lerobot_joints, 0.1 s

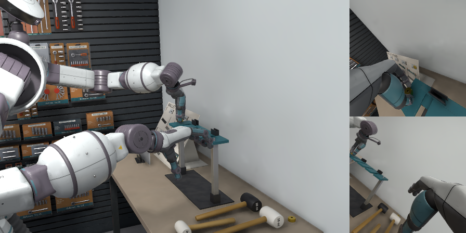R joints -16 57 29 130 52 -28 12, 563 -423 301, 55 15 -82, 79 21 57, 119, tips 21 -14 152, 30 130 154, 6 130 155. L joints 91 33 -74 97 42 -116 113, 768 174 296, 0 0 -100, -46 -89 0, 21, tips 21 -37 154, 30 -79 155, 6 -77 155. Torso joints 513. Base. Camera 114 -1455 693, 35 91 -22, 93 -37 -4
{"right_j1.pos": -16.4, "right_j2.pos": 57.3, "right_j3.pos": 28.5, "right_j4.pos": 130.1, "right_j5.pos": 51.7, "right_j6.pos": -27.7, "right_j7.pos": 11.8, "right_grip.pos": 100, "right_thumb_x.pos": 21.3, "right_thumb_y.pos": -13.6, "right_thumb_z.pos": 151.9, "right_index_x.pos": 29.9, "right_index_y.pos": 129.6, "right_index_z.pos": 153.6, "right_middle_x.pos": 5.8, "right_middle_y.pos": 130.3, "right_middle_z.pos": 154.5, "left_j1.pos": 90.7, "left_j2.pos": 33.2, "left_j3.pos": -73.8, "left_j4.pos": 96.6, "left_j5.pos": 41.8, "left_j6.pos": -115.5, "left_j7.pos": 112.8, "left_grip.pos": 18, "left_thumb_x.pos": 21.2, "left_thumb_y.pos": -37.0, "left_thumb_z.pos": 153.7, "left_index_x.pos": 30.2, "left_index_y.pos": -79.1, "left_index_z.pos": 154.7, "left_middle_x.pos": 6.0, "left_middle_y.pos": -77.3, "left_middle_z.pos": 154.7, "t1.pos": 512.9, "forward.pos": 0.0, "left.pos": 0.0, "turn_left.pos": 0.0}

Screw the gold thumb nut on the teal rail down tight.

{"right_j1.pos": -16.4, "right_j2.pos": 57.3, "right_j3.pos": 28.6, "right_j4.pos": 130.1, "right_j5.pos": 51.8, "right_j6.pos": -27.7, "right_j7.pos": 11.8, "right_grip.pos": 100, "right_thumb_x.pos": 21.2, "right_thumb_y.pos": -13.5, "right_thumb_z.pos": 151.9, "right_index_x.pos": 30.0, "right_index_y.pos": 129.5, "right_index_z.pos": 153.6, "right_middle_x.pos": 5.7, "right_middle_y.pos": 130.2, "right_middle_z.pos": 154.5, "left_j1.pos": 90.8, "left_j2.pos": 33.2, "left_j3.pos": -73.8, "left_j4.pos": 96.5, "left_j5.pos": 41.8, "left_j6.pos": -115.7, "left_j7.pos": 112.6, "left_grip.pos": 4, "left_thumb_x.pos": 22.2, "left_thumb_y.pos": -43.9, "left_thumb_z.pos": 151.8, "left_index_x.pos": 30.1, "left_index_y.pos": -73.1, "left_index_z.pos": 153.7, "left_middle_x.pos": 5.9, "left_middle_y.pos": -75.0, "left_middle_z.pos": 153.7, "t1.pos": 512.7, "forward.pos": 0.0, "left.pos": -0.1, "turn_left.pos": 0.0}
